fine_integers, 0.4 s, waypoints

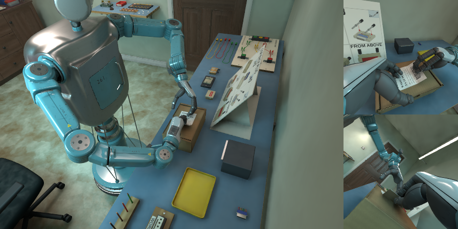R 534 -39 104, 3 79 -61, 3 61 79, 0, tips 15 39 124, 21 49 125, 5 51 125. L 502 32 108, -18 -67 -72, -97 1 23, 64, tips 15 -7 125, 21 -86 125, 4 -85 125. Base. Camera 776 -613 783, -32 63 -71, 92 39 -6
53386,-3924,10380,563,28112,13764,0,1511,3865,12422,2120,4881,12517,459,5083,12519,50161,3207,10836,17855,-16394,4565,6367,1513,-700,12461,2111,-8588,12549,402,-8547,12531,0,0,0

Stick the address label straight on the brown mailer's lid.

53380,-3938,10407,567,28116,13775,0,1703,4966,12040,2012,4228,12320,471,4839,12466,50066,3251,10237,17856,-16387,4526,6420,1638,-707,12457,2106,-8536,12546,276,-8494,12561,22,-32,-1
